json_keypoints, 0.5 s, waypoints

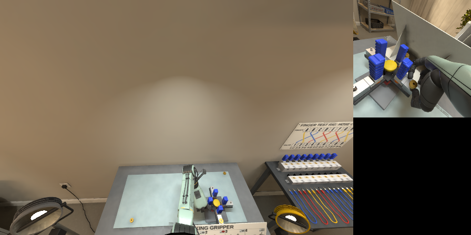R 461 -140 110, 6 -16 -99, -94 -34 0, 7, tips 7 37 129, 38 73 131, 8 54 89, -13 49 80. Base. Camera 117 6 1071, 80 5 -60, 7 -100 0
{"arm": {"points": [453.9, -120.1, 228.6, 473.3, -135.1, 110.4, 447.8, -144.3, 110.4], "thumb": [7.4, 37.0, 128.9], "index": [38.3, 72.7, 130.6], "middle": [8.3, 53.8, 89.1], "ring": [-13.4, 48.8, 79.6]}, "base": [0.0, 0.0, 0.000]}

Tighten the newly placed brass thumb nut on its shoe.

{"arm": {"points": [454.0, -120.1, 228.6, 470.1, -136.3, 110.4, 451.3, -143.1, 110.4], "thumb": [12.7, 43.5, 127.9], "index": [32.3, 67.4, 129.2], "middle": [8.2, 53.8, 89.2], "ring": [-13.4, 48.8, 78.8]}, "base": [0.1, 0.0, 0.000]}
